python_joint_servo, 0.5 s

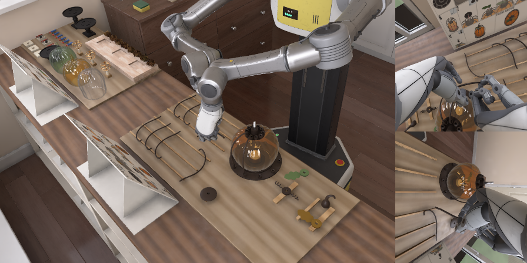R joints 46 44 -53 114 59 -60 -63, 644 -80 949, 66 5 -75, -39 87 -29, 0, tips 18 43 122, 19 57 124, 7 48 69, -11 46 61. L joints 91 27 -92 80 96 -66 74, 661 -31 980, -56 -12 -82, -82 -2 57, 6, tips 17 -35 121, 18 -68 122, 6 -47 79, -11 -43 70. Torso joints 785. Base. Camera 1386 620 1903, -51 -51 -69, -63 77 -10
right.servo_j([0.800, 0.763, -0.923, 1.995, 1.025, -1.047, -1.092])
right.gripper.move(0.000)
right.move_thumb(0.018, 0.043, 0.122)
right.move_index(0.019, 0.057, 0.124)
right.move_middle(0.007, 0.048, 0.069)
right.move_ring(-0.011, 0.046, 0.061)
left.servo_j([1.583, 0.477, -1.610, 1.392, 1.680, -1.160, 1.285])
left.gripper.move(0.006)
left.move_thumb(0.017, -0.035, 0.121)
left.move_index(0.018, -0.068, 0.122)
left.move_middle(0.006, -0.047, 0.079)
left.move_ring(-0.011, -0.043, 0.070)
torso.move(0.785)
base.move(0.000, 0.000, 0.000)

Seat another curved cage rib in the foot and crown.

right.move_thumb(0.019, 0.049, 0.120)
right.move_index(0.020, 0.053, 0.122)
right.move_middle(0.007, 0.048, 0.068)
right.move_ring(-0.011, 0.047, 0.061)
left.servo_j([1.578, 0.478, -1.612, 1.399, 1.675, -1.155, 1.292])
left.move_thumb(0.017, -0.035, 0.122)
left.move_index(0.018, -0.066, 0.123)
left.move_middle(0.006, -0.047, 0.081)
left.move_ring(-0.011, -0.044, 0.070)
